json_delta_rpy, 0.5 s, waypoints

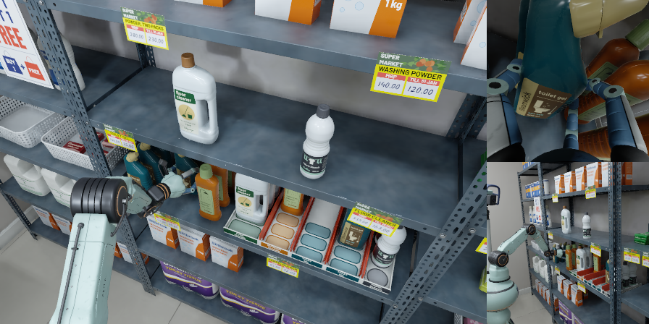R 727 181 130, 95 -16 -26, -16 -99 0, 74, tips 0 -77 146, 18 22 148, -18 23 148. Base. Camera -39 -378 1071, 66 30 -69, 41 -91 0

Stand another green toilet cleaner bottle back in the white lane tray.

{"arm": {"position": {"x": -19.3, "y": -2.9, "z": 3.3}, "rotation": {"roll": 0.2, "pitch": -0.1, "yaw": -0.4}, "grip": 0.41, "thumb": {"thumb_x": 0.0, "thumb_y": 34.1, "thumb_z": 3.8}, "index": {"index_x": -6.1, "index_y": -22.8, "index_z": -6.0}, "middle": {"middle_x": 7.1, "middle_y": -23.8, "middle_z": -6.2}}, "base": {"forward": 0.2, "left": -0.3, "turn_left": 0.0}}
